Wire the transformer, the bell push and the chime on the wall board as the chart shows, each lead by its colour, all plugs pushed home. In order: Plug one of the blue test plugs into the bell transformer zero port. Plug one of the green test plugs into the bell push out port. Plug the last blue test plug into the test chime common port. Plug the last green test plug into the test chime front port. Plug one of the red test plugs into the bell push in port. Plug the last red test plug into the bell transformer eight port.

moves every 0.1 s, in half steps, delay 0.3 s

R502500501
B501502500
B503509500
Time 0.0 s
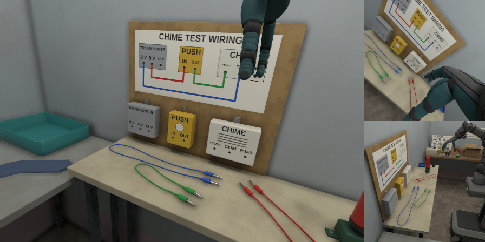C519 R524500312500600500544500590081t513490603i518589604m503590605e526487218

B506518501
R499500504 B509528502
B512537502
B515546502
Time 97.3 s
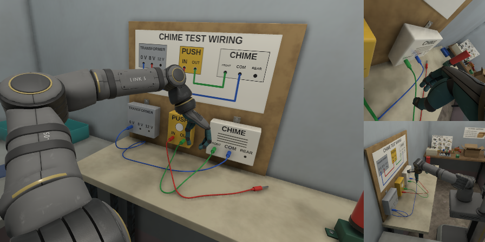C519 R520561382491600502598510484025t513520604i517558605m503558605e441522329

hold
hold
hold
hold
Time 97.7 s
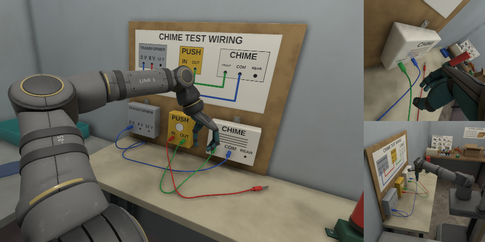C519 R523562381491600502598509484025t513520604i517558605m503558605e446522327

R513504491500484500500
R523510484501468498500
R532514476501454498500
R534514474501450498500
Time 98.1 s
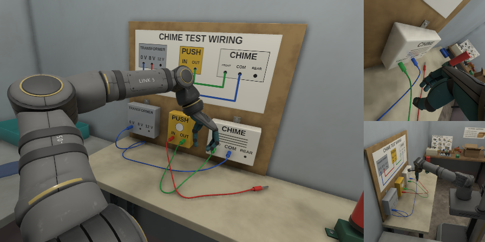C519 R523562381491600502598509484025t513520604i517558605m503558605e446522328

R534514476501448498500
R536514477501448498500
R536516477501448496500
R537516477501450496500
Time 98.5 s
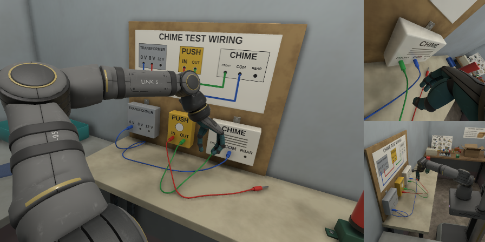C519 R528564377492600499599508508025t513520604i517558605m503558605e445517324

R537516477501450496500
R537514479501450498500
R537514479501450498500
R536514481501448498500
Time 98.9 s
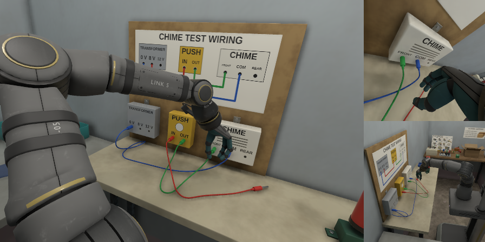C519 R534566373494600498593507537025t513520604i517558605m503558605e450508318

R538512482502448499500e592444451
R538514483502448499500e599452449
R541512486502450499500
R541512488502450499500
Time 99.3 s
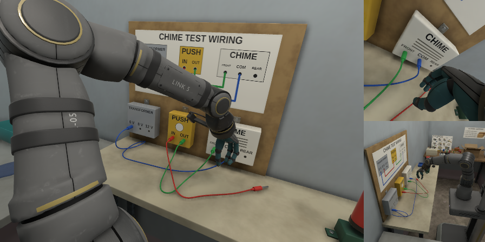C519 R540569370496600496578506562025t513520604i517558605m503558605e461497311

R542508491502450499500
R543506493503448497500
R546506498503448497500
R549508501504448499500
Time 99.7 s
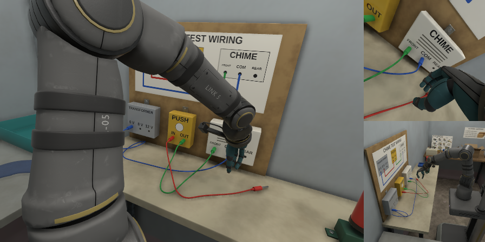C519 R546571368497600496557505582025t513520604i517558605m503558605e478490303

R550512506504448499500
R552512508504448501500
R553514511502448499500
R555516511502450499500
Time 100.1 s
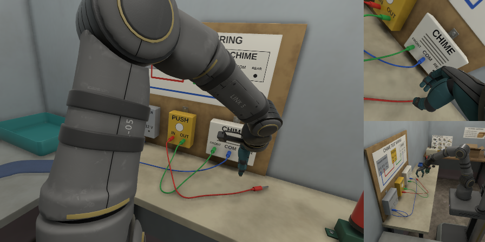C519 R553572367499600497531503595025t513520604i517558605m503558605e487491305

R557520512502450499500
R558522514502450501500
R558526516502452501500
R553528517502456501500
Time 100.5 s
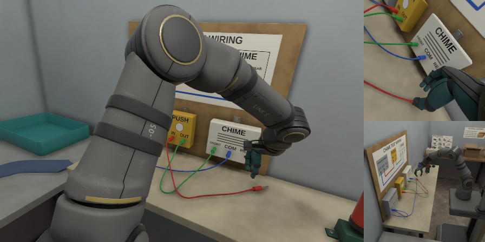C519 R562575369500600498502502600025t513520604i517558605m503558605e496497315

R537524510502470501500
R519514505502484501500
hold
hold
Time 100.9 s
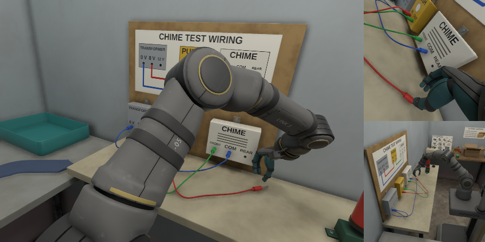C519 R571579372500600499475501597025t513520604i517558605m503558605e509507322

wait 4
R498498501
hold
hold
hold
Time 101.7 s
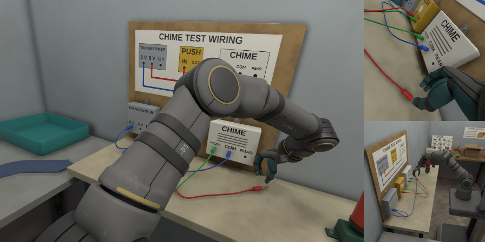C519 R573580372500600500471500596025t513520604i517558605m503558605e513510323

hold
R487530494500498500500e492502508
R474558489e489504511
R470566488
R478550490
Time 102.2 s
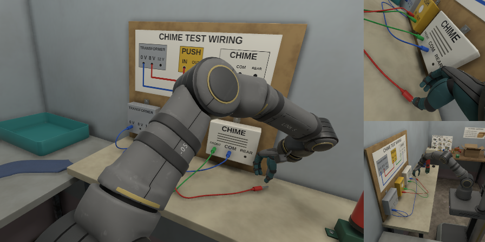C519 R572580372500600500471500596025t513520604i517558605m503558605e513510323

R491530493
R497520497
R500512500
hold
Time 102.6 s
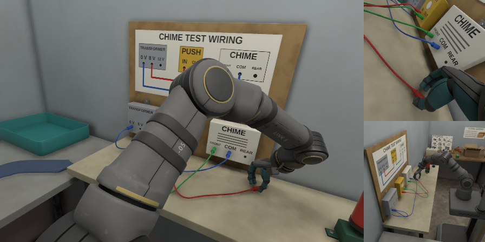C519 R568589371500600500470500595025t513520604i517558605m503558605e511510325

Rt500503500i500499500
Rt501508499i500496500m500498500
Rt501513497i500492498m501496499
hold
